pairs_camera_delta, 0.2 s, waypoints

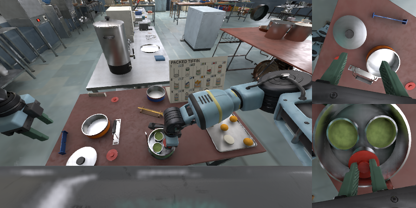R 65 193 536, 0 66 75, -4 -75 66, 21. L -400 91 377, 0 66 75, -38 -70 61, 60. Base. Head 0 49. Camera 589, 0 -66 -75

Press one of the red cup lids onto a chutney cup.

R: position x=+1 y=+10 z=+11 rotation rx=+0.1 ry=+0.0 rz=+0.0 grip=-21 | L: position x=+0 y=+0 z=+1 rotation rx=-0.1 ry=+0.4 rz=-0.1 | base forward=-1 left=+0 turn_left=+0.0 | head pan=+0.0 tilt=-0.1
